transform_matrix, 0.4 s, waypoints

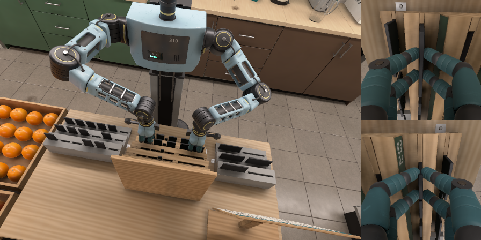R 407 -34 942, -1 0 -100, -100 7 1, 0, tips 19 -9 131, 19 8 131, -19 8 131, -19 -8 131. L 421 178 941, -1 -2 -100, 100 -5 -1, 0, tips 19 9 130, 19 -8 131, -19 -8 131, -19 8 131. Base. Camera 858 75 1754, -58 3 -82, -8 99 9
right matrix: -0.068 -0.998 -0.005 0.407 -0.998 0.068 0.000 -0.034 0.000 0.005 -1.000 0.942; gripper: 0.000; thumb: 0.019 -0.009 0.131; index: 0.019 0.008 0.131; middle: -0.019 0.008 0.131; ring: -0.019 -0.008 0.131
left matrix: 0.051 0.999 -0.007 0.421 0.999 -0.051 -0.018 0.178 -0.018 -0.006 -1.000 0.941; gripper: 0.000; thumb: 0.019 0.009 0.130; index: 0.019 -0.008 0.131; middle: -0.019 -0.008 0.131; ring: -0.019 0.008 0.131
base: 0.000 0.000 0.000

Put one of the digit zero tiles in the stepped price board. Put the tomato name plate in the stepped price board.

right matrix: -0.068 -0.998 -0.005 0.405 -0.998 0.068 0.000 -0.034 0.000 0.005 -1.000 0.941; gripper: 0.003; thumb: 0.019 -0.011 0.131; index: 0.019 0.010 0.131; middle: -0.019 0.010 0.131; ring: -0.019 -0.011 0.131
left matrix: 0.052 0.999 -0.007 0.420 0.999 -0.052 -0.017 0.179 -0.018 -0.006 -1.000 0.940; gripper: 0.003; thumb: 0.019 0.011 0.130; index: 0.019 -0.010 0.131; middle: -0.019 -0.010 0.131; ring: -0.019 0.011 0.131
